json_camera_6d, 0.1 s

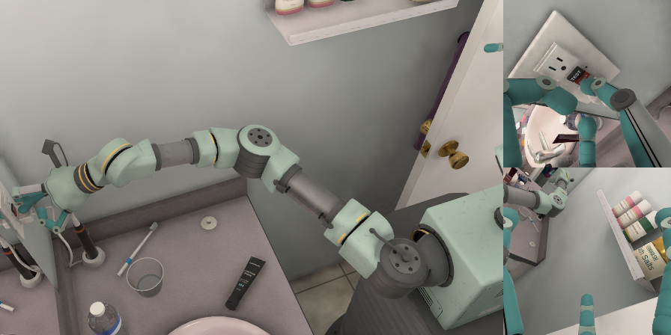R 503 -237 888, -100 10 1, -9 -93 35, 142, tips 0 -82 147, 71 41 147, -71 41 147. L -460 84 938, -89 39 24, -7 -63 77, 9, tips 0 0 146, 17 -10 109, -16 -9 108. Camera 1137, 0 -64 -77
{"right": {"position": [0.503, -0.237, 0.888], "rotation": [-0.040, -0.347, -0.937, -0.089, -0.933, 0.349], "gripper": 0.142, "thumb": [0.000, -0.082, 0.147], "index": [0.071, 0.041, 0.147], "middle": [-0.071, 0.041, 0.147]}, "left": {"position": [-0.460, 0.084, 0.938], "rotation": [-0.455, -0.670, -0.587, -0.069, -0.630, 0.773], "gripper": 0.009, "thumb": [0.000, 0.000, 0.146], "index": [0.017, -0.010, 0.109], "middle": [-0.016, -0.009, 0.108]}}

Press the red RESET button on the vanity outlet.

{"right": {"position": [0.503, -0.237, 0.888], "rotation": [-0.039, -0.346, -0.937, -0.088, -0.933, 0.348], "gripper": 0.142, "thumb": [0.000, -0.082, 0.147], "index": [0.071, 0.041, 0.147], "middle": [-0.071, 0.041, 0.147]}, "left": {"position": [-0.467, 0.087, 0.937], "rotation": [-0.455, -0.671, -0.586, -0.069, -0.630, 0.774], "gripper": 0.010, "thumb": [0.000, 0.000, 0.146], "index": [0.017, -0.010, 0.109], "middle": [-0.016, -0.009, 0.108]}}
